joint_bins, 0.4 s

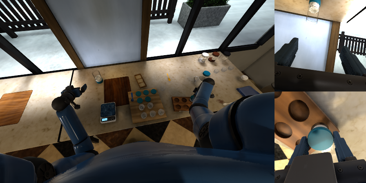R joints 47 34 51 0 -85 -92, 451 -617 78, 0 0 -100, 71 -71 0, 57. L joints 20 1 123 18 -69 -18, 575 329 313, 85 0 -53, 0 100 0, 94. Torso joints 741. Base. Head -10 57. Camera 98 -13 894, 53 -10 -84, -18 -98 0

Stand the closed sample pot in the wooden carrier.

128 133 106 128 145 128 129 128 128 128 128 128 128 255 128 128 128 128 128 128
